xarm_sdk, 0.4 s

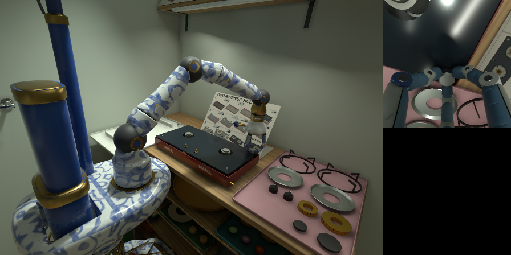R 558 -222 89, 0 -1 -100, 99 -14 1, 20, tips 0 -18 145, 16 8 145, -15 9 146. Base. Camera -230 -584 527, 66 65 -38, 71 -70 4
arm.set_servo_cartesian([557.9, -221.6, 88.6, 179.7, 0.7, 81.8])
arm.set_gripper_position(117)
arm.move_thumb(0.0, -17.9, 145.1)
arm.move_index(15.7, 8.3, 145.4)
arm.move_middle(-15.1, 9.0, 145.9)
base.move(0.0, 0.0, 0.0)

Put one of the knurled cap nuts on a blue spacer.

arm.set_servo_cartesian([557.1, -221.6, 89.2, 179.3, 0.4, 31.7])
arm.set_gripper_position(27)
arm.move_thumb(0.0, -6.5, 139.6)
arm.move_index(3.5, 0.0, 139.2)
arm.move_middle(-3.0, 0.1, 139.2)
base.move(-0.1, 0.0, 0.0)
